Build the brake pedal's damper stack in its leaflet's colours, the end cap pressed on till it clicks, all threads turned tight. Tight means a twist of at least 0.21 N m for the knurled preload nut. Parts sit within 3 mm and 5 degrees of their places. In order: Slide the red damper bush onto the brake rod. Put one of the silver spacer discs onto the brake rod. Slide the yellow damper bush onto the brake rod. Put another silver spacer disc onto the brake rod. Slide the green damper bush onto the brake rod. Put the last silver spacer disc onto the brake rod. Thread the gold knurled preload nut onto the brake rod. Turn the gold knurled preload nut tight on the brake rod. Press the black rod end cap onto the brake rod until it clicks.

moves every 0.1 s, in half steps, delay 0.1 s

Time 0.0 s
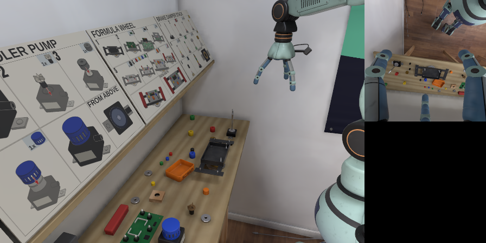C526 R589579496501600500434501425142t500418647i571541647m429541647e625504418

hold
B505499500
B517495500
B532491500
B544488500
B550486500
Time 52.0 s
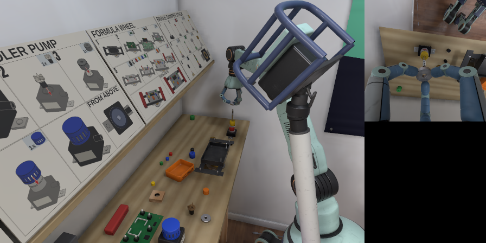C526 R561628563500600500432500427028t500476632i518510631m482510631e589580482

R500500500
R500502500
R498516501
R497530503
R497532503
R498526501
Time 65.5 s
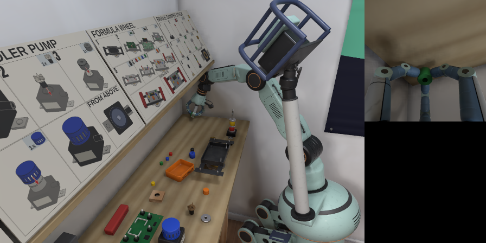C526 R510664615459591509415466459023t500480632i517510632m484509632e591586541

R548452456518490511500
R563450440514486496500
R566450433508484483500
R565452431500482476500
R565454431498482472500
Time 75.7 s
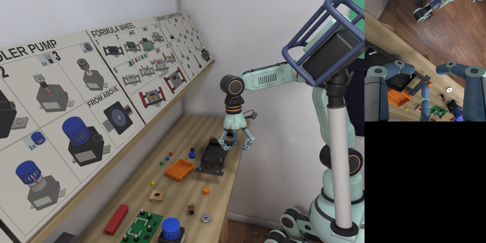C526 R543642467510599487485488402046t500469633i527516633m474516633e624575493

R448534410
R451534408501500502500
R455534406503500503500
R457532405505500506500
R459532405506500508500
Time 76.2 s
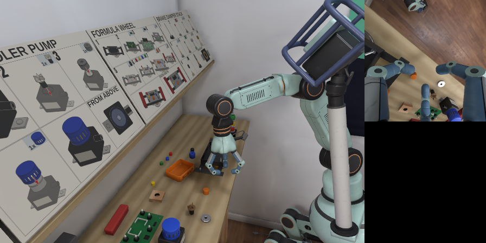C526 R531650444508599489486490401046t500469633i527516633m474516633e607583481

R460534404507500510500
R454538409508500512500
R451542421508500512500
R455544439507500510500
R462538456504500509500
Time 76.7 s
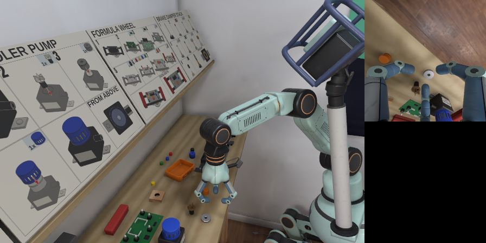C526 R519661422500600497487497401046t500469633i527516633m474516633e595594466

R478522477
R495506494501500502500
hold
hold
hold
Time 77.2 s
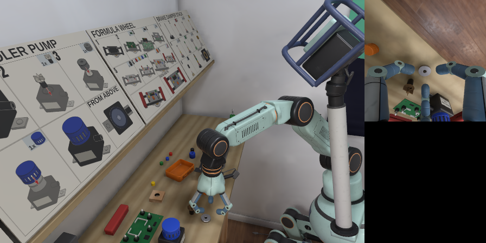C526 R516663419498600498487498401046t500469633i527516633m474516633e593596463

hold
R498500501
hold
R499500503
hold
R500500500
hold
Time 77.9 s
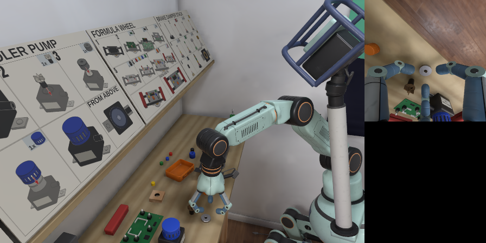C526 R516663419498600498487498401046t500469633i527516633m474516633e593596463

R494508496
R485520491503500501500
R481532491
R485540491503500497500
R489536496
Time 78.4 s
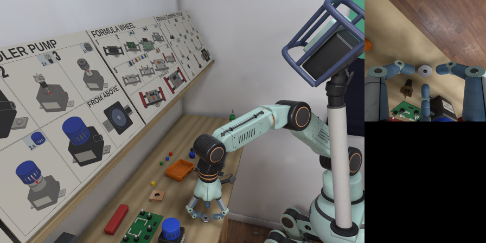C526 R513670418499600500487499401046t500469633i527516633m474516633e589601460

R495528498501500497500
R500516500
hold
R500504500
Rt500504500i496497500m504497500
hold
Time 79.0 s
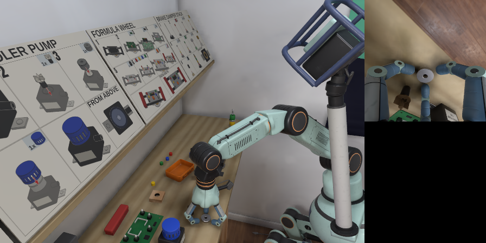C526 R512673417500600500487500401046t500469633i527516632m474516632e588603459

Rm504497500
Rt500505500i496498500m504498500
Ri496498500m504498500
Rt500504500i496498500m504498500
Rt500503500i496498500m504498500
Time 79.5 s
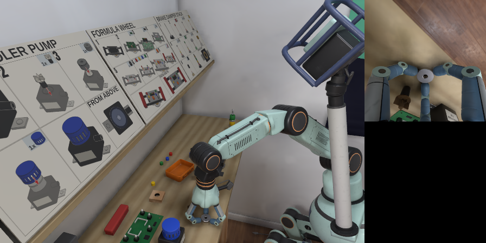C526 R512673417500600500487500401032t500476632i521512632m480512632e588603459

Rt500499499i499499499m501499499
Rt500501499i496498498m504498498
Rt500503498i493496496m506496496
hold
Rt500505498i493496497m507496497
Rm507497497
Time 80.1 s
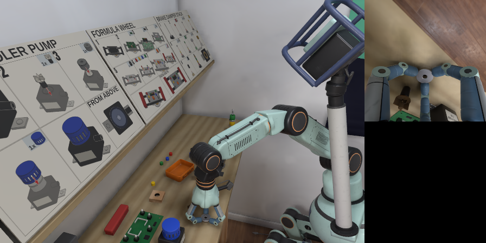C526 R512674417500600500487500401029t500476631i519511631m481510631e588603459

hold
hold
R505474502505500506500
R512448508509500511500
R525436521507498506500
R536440536503496497500
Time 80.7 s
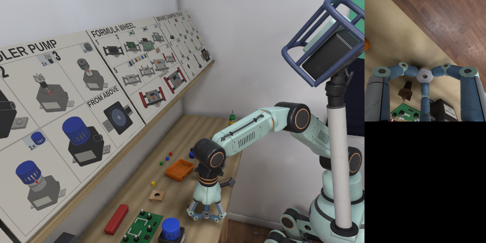C526 R514666419495600504487503401029t500476632i520511632m482510632e593597461

R545444554500496491500
R548448571499494487500
R542456582497494488500
R534464590498494490500
R528472595498494492500
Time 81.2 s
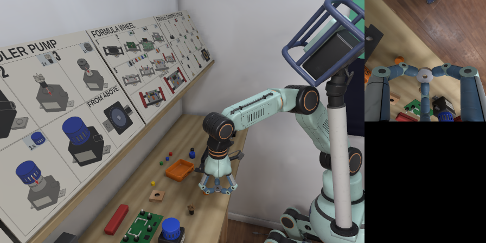C526 R525653437502600503492503400029t500476632i520511632m482510632e603586475

R523476597
R521478598499496498500i494495496m506497497
R522480600499494498500
R523480599500494500500
R527480598500496500500
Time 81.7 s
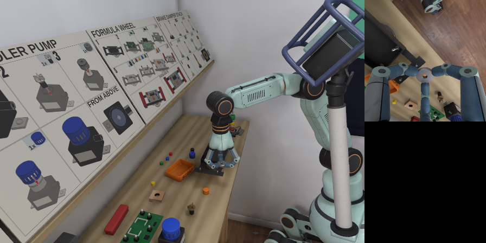C526 R532646464505600501497501400029t500476632i520511632m482510632e614579488

R530478599500496500500
R529480597501494502500
R528480595
R527480598503496501500
R527484598501494502500
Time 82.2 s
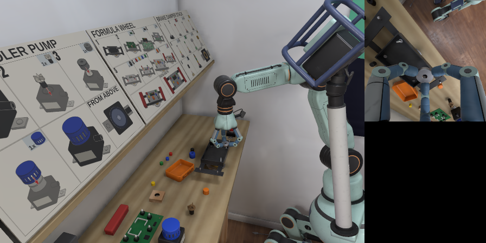C526 R540641490504600500501500400029t500476632i520511632m482510632e625575495

R527484598501494502500
R527482598501494502500
R526484600
R527484598502496499500
R527484598503494501500m505496497
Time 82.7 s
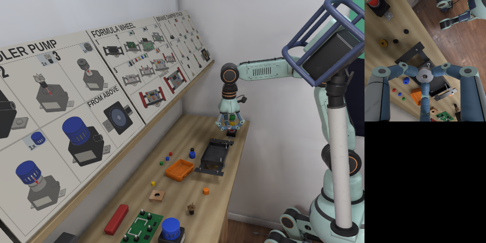C526 R547636518502600500506500400029t500476632i520511632m482510632e631573499

R528482599501494502500
R528482599501496502500
R526484600503496501500
R524484597503494501500
R525486594500494500500
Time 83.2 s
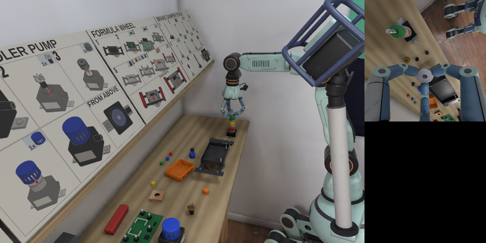C526 R556631547500600500512500401029t500476632i520511632m481510632e630574503

R524488586500496500500
R518490569
R513492549503498501500
R507496525
hold
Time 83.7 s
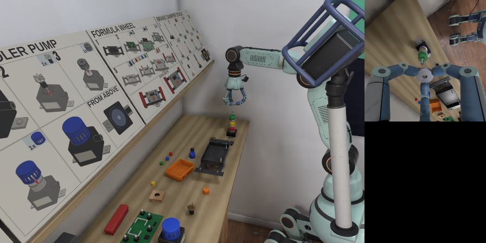C526 R560628563500600500515500401029t500476632i520511632m481510632e627577508

hold
hold
R500500500
hold
R500508500
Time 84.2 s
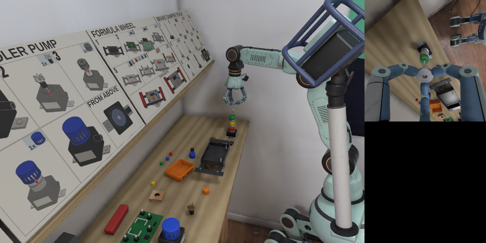C526 R560628564500600500515500401029t500476632i520511632m481510632e627577508

R498524501
R498532501
R500526500
R500520500
R500518500
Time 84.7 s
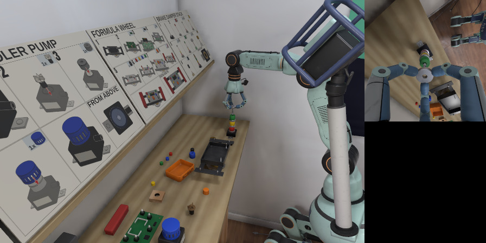C526 R560635564500600500515500401029t500476632i520511632m481510632e627577508

R500514500
R500512500
R500508500
hold
hold
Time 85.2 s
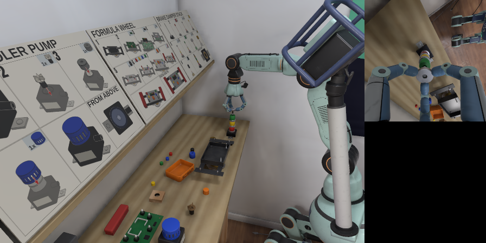C526 R560638564500600500515500401029t500476632i520511632m481510632e627577508

R500514500
R500526500i494495497m506497498
R500530500
R500526500
R503518501
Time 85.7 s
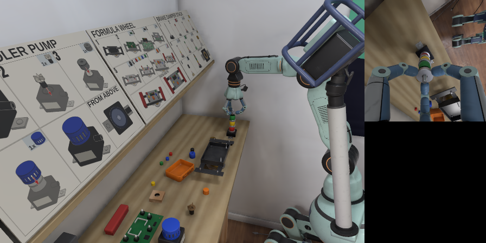C526 R560644564500600500515500401029t500476632i520510632m481510632e627577508

R503506503
R499502503
R496502500
R498502496
R502502495
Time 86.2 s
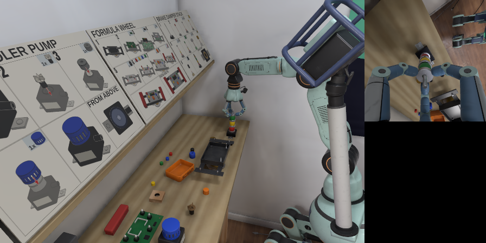C526 R560645564500600500515500401029t500476632i520510632m481510632e627577508

R502502499
Rt500504498i496496497m504498497
Rt500502499i499499499m502499499
Rt500499500i501501500m499501500
Rt500497500i503502500m497502500
Rt500495500i504502500m496503500
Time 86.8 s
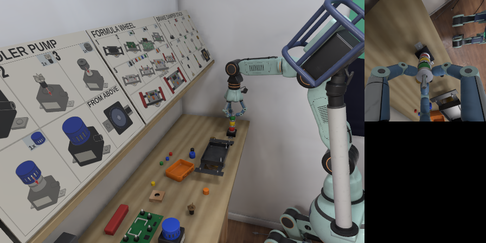C526 R560645564500600500515500401033t500474632i521511632m480511632e627577508

Rt500493500i506504500m492505500
Rt500496500m494504500
hold
Rm499501500
hold
hold
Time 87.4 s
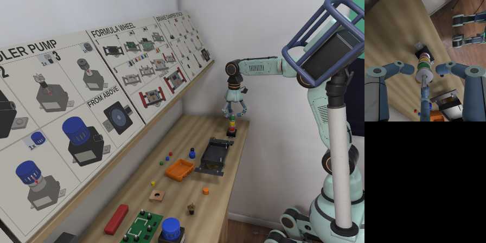C526 R560645564500600500515500401047t500468632i527515632m473515632e627577508

R501474502t500501501i498500500m502499500
R498448501t500503500i495498498m505497498
R492446493501498497500t500501501i498500500m502499500
R482460484500494496500t500502499i497498499m503498499
R463494471500490496500t500499500i502501501m498501501
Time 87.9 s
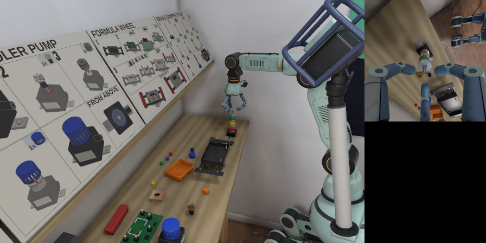C526 R559635562501600500517500401041t500470633i524514631m476514632e626577508

R445526461500484496500
R437556463499482498500t500499500i502501501m498502501
R438576471497482499500
R442586478496480502500
R444586484496482502500
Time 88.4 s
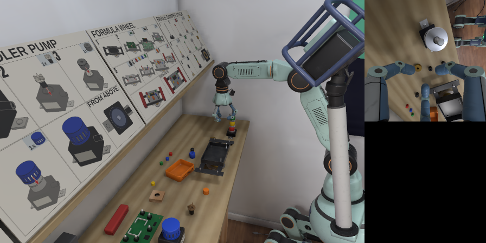C526 R543650554504600500533499406044t500470632i526515632m475515632e616583510

R454576486496486502500
R464560488499488503500
R481532493
R495510498
hold
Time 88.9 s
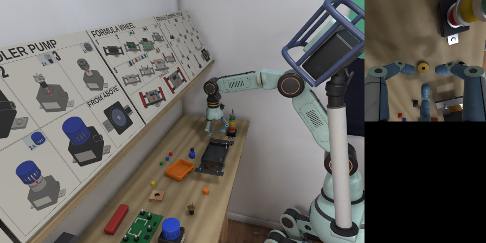C526 R535663551503600499541498409044t500470632i526515632m474515633e609587512

hold
R496524500501498502500
R493546499502496504500
R497548497
R499536498502500504500
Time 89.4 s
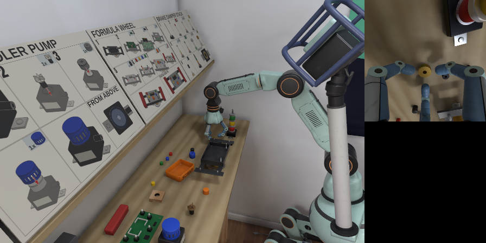C526 R534671551501600499543499410044t500470632i526515632m475515633e608588512

R499520498
hold
R500500500
Rt500503500i496498500m504497500
hold
Rt500505500i496498500m504497500
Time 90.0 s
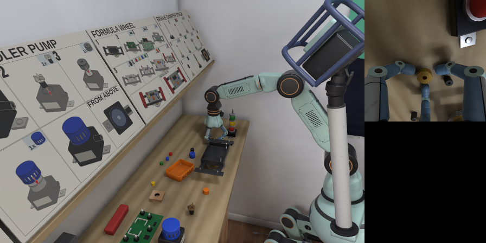C526 R534673551500600500542500409041t500471632i524514632m476514633e608588512

Rt500505500i496498500m504498500
Ri496498500m504498500
Rt500503500i496498500m504498500
Rt500503500i496498500m504498500
Rt500503500i496498500m504498500
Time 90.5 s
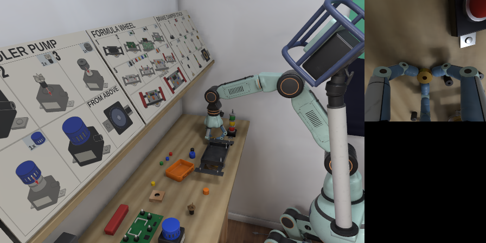C526 R534673551500600500542500409028t500477632i519511632m482511633e608588512

Rt500499500i500499500m501500500
Rt500501499i497498498m504498498
Rt500504497i493496495m507496495
Rt500506497i491495494m509495494
hold
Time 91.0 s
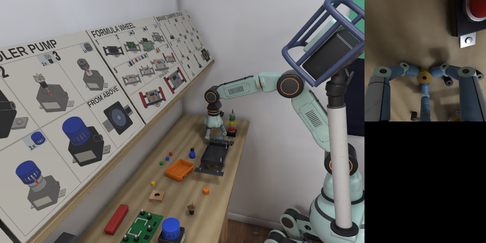C526 R534673551500600500542500409024t500478632i517509632m484509632e608588512

Ri492496496
hold
Rm507495495
Rt500505497
R500496500
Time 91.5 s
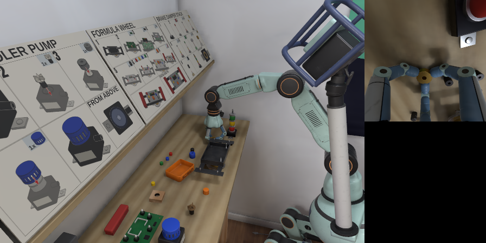C526 R534673551500600500542500409024t500478632i517509632m484509632e608588512

R503472501498498496500
R505442502498498495500
R520422504498496496500
R536412508499494498500
R546406510502490499500
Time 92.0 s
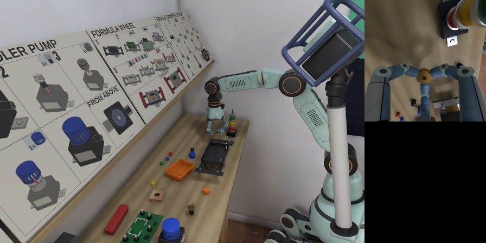C526 R538657552503600499545498411024t500478632i517509632m484509632e613585511

R549410511502490499500
R551412514500490500500
R554416522500490500500
R554426532501490502500
R555440539501490502500
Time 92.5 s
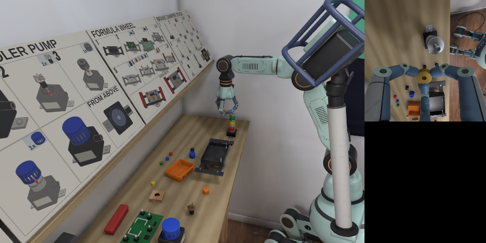C526 R552634557501600500553500416024t500478632i517509632m484509632e623578508

R549462539499492503500
R537482534498494501500
R520494519
hold
R500500500502500499500
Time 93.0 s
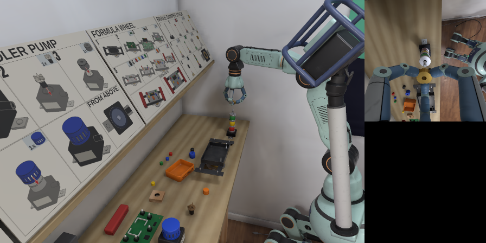C526 R561629564500600499557499418024t500478632i517509632m484509632e626577509

hold
R500502500
R500516500
R502530499
R502528499
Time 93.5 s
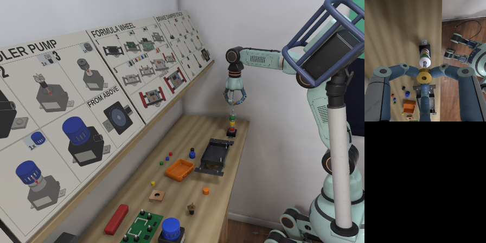C526 R561632564500600500557500418024t500478632i517509632m484509632e627577508

R500522500
R500518500
R500516500
R500512500
R500510500
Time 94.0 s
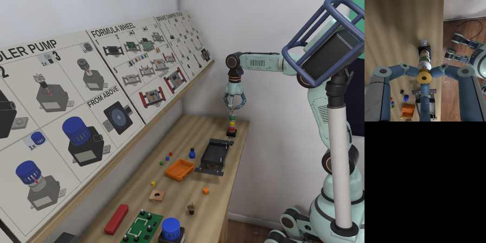C526 R561637564500600500557500418024t500478632i517509632m484509632e627577508

hold
hold
hold
R500508500t500508495i490494493m511494493
R500518500t500509495i489494493
R501520502
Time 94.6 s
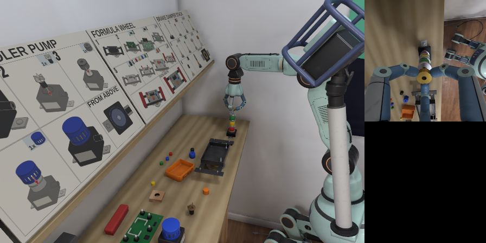C526 R561639564500600500557500418024t500478631i517509631m484509632e627577508

R499514503m511493492
R498508501
R500506500500508500500
R500504500500542500500
R500502500500580500500
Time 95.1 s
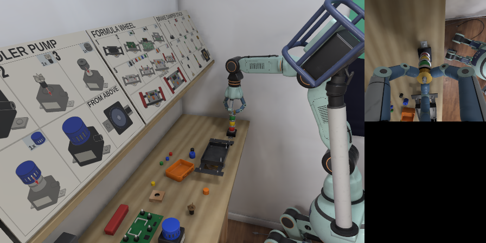C526 R561642564500600500552500415024t500479631i517509632m484509632e627577508

R498502501498600501500
R498502501497604499500
R498502501499604498500
R498502501499604498500
R500502500498604501500
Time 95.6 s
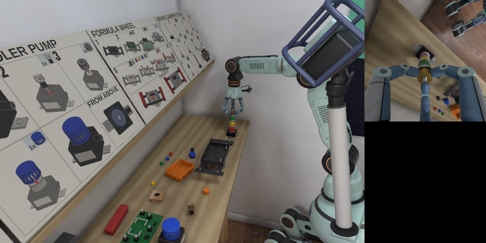C526 R560642564500600500462500407024t500479631i517509632m484509632e627577508

R501502502498602501500
R501502502500602500500
R501502502499602498500
R501502502497602499500
R501502502498602501500
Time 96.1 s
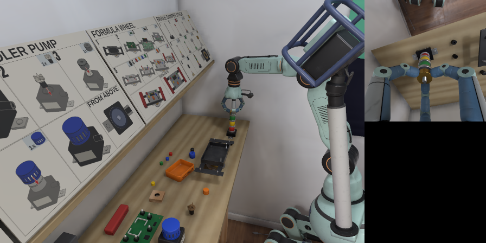C526 R560642564500600500402500478024t500479631i517510632m484509632e627577508

R501502502500602500500
R501502502500604500500
R501502502498604501500
R503502501498604501500
R503502501500602500500
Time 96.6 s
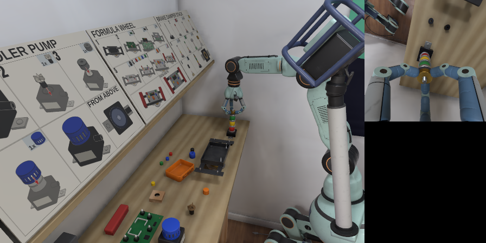C526 R560642564500600500427500568024t500479631i517509632m484509631e627577508

R503502501500602500500t500508496i488494492m511492493
R502502499498602501500
R502502499498604501500
R502502499499604498500
R502502499499602498500
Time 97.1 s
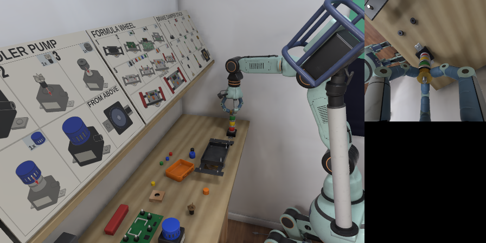C526 R560642565500600500515500599024t500479631i517509632m484509632e627577508

R502502499500602500500
R502502499500602500500
R502502499500604500500
R502500499500602500500
R501500497500604500500
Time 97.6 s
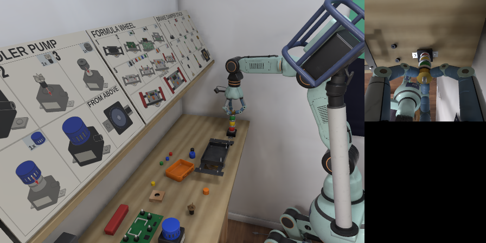C526 R561642564500600500590500543024t500478631i517509632m484509632e627577508

R499502498500602500500
R499500498499602498500
R499500498499596498500
R500500500500560500500
hold
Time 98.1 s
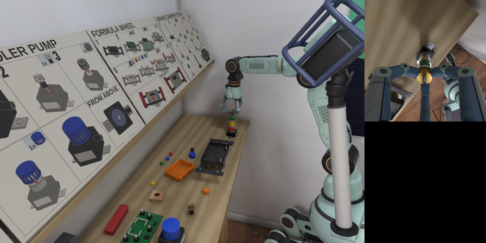C526 R561642564500600500590500456024t500479631i517509632m484509632e627577508

hold
R500500500500500500500
Rt500508496m510492493
Rt500501503i494498501m504496501
Rt500483514i514509515m485508515
Rt500456518i540523518m460523518
R498504501t500446510i552530510m449531510
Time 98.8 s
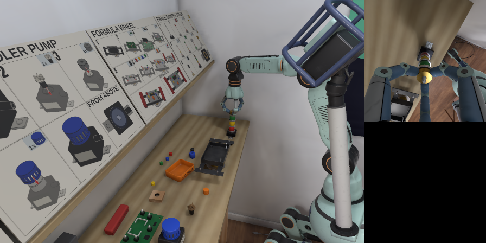C526 R561642564500600500588500453040t500469641i523513641m477512642e627577508

Rt500460501m461524500
Rt500480497m479513496
Rt500492498i508504497
Ri503502499
R500498500500498500500t500504500i495497500m505497500
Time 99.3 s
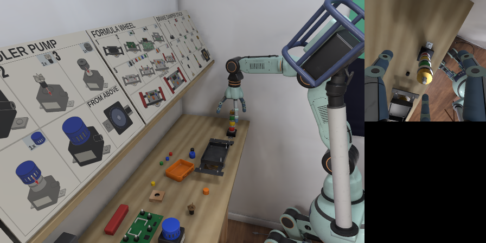C526 R561642564500600500588500453142t500419647i570540647m429541647e627577508

R500486500500484500500t500515500i489494500m511494500
R500474500500466500500t500513500i490494500
R500480500500436500500t500509499i491495499m508495499
R501494502500408500500t500505500i490494500m509495500
R501500502500394500500t500504500i490494500m509494500
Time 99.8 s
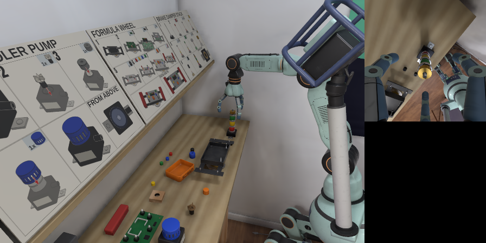C526 R561638564500600500599500488118t500433647i557533647m442534647e627577508

R500500500500392500500t500505500i489494500m510494500
R500500500501390502500t500506500i490494500m509495500
R498500501501392502500t500507500i490494500m510495500
R500500500502392499500t500508500i490494500m510494500
R500500500502390499500t500509500i490494500m510494500
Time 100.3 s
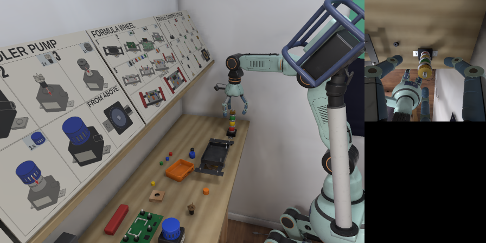C526 R561638564500600500562500578089t500442647i542524647m456526647e627577508

R498500501500392500500t500509500i490494500m510494500
R498500501500392500500t500508500i490494500m511494500
R498500501500392500500t500511500i489494500m511494500
R500500500501392502500t500512500i495498500m510494500
R500500500501392502500t500512500i495498500m505497500
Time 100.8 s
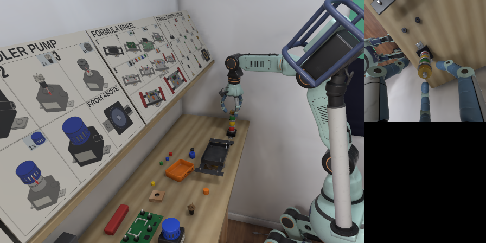C526 R560638564500600500466500594055t500457647i527515647m471517647e627577508

R499500498500390500500t500513500i497498500m504498500
R499500498500392500500t500503499i495497499m505497499
R500500500500392500500t500507498i489493496m511493496
R500500500500390500500t500503499i498499499m503498499
R500500500502392499500t500508499i494497498m506497498
